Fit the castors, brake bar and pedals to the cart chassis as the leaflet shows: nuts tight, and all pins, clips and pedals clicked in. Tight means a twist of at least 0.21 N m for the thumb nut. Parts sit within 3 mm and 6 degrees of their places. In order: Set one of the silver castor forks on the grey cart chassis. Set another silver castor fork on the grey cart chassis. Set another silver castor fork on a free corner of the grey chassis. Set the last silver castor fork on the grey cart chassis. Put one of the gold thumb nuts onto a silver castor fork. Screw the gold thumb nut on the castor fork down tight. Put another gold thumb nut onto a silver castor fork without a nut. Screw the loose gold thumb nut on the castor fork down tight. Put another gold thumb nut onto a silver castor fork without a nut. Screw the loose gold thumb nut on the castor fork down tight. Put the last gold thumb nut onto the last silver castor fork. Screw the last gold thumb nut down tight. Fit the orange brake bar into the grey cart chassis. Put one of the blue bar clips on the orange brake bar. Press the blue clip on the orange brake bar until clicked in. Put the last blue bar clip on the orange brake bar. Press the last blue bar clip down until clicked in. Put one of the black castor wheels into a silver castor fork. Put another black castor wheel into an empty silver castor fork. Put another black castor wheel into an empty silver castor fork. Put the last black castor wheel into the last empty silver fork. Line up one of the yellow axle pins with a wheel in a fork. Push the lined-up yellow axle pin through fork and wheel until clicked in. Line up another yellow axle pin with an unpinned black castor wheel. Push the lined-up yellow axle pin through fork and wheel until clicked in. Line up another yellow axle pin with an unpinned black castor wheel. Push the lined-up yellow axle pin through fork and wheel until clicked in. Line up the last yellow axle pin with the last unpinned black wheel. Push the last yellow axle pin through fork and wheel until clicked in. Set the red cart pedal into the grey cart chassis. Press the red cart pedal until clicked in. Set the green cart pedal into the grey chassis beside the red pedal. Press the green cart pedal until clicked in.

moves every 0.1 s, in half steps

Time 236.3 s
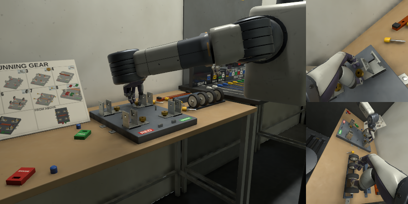C515 R594543550500600500405500468036t515521624i524573625m506572625r490540566l478539560e696501548 L482572526500600500562500422040t516482625i523428625m506428625r490460566l478461560e485519424

L466498516
L478500520t500491499
L486500526t501488499
L500500530t504487499
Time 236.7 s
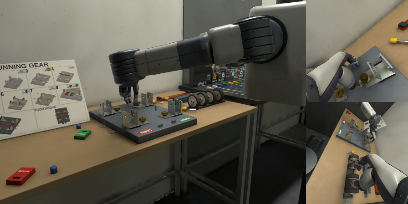C515 R594543549500600500405500468036t515521624i524573625m506572625r490540566l478539560e696501548 L477572529500600500562500421043t510485624i523428625m506428625r490460566l478461560e486518427

L512498529t507487499
L524498524t509490500
L532500517t510496500
L532502503t509502501
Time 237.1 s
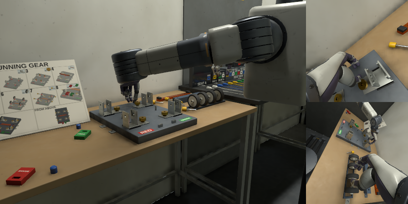C515 R594543550500600500405500468036t515521624i524573625m506572625r490540566l478539560e696501548 L480571534500600500562500421026t514468623i523428625m506428625r490460566l478461560e487519431

L530504491t506506502
L517502480t502508502e493494487
L510502476t499509502
L498502474t496510501
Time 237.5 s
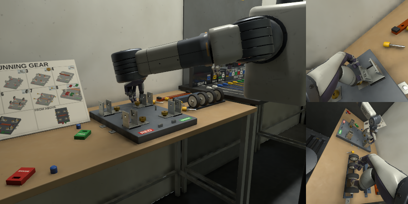C515 R594543550500600500405500468036t515521624i524573625m506572625r490540566l478539560e696501548 L484572531500600500562500421029t523472624i523428625m506428625r490460566l478461560e486518429

L491502475t494510501
L480502478t492508500
L472502485t489505500
L468502497t489501499
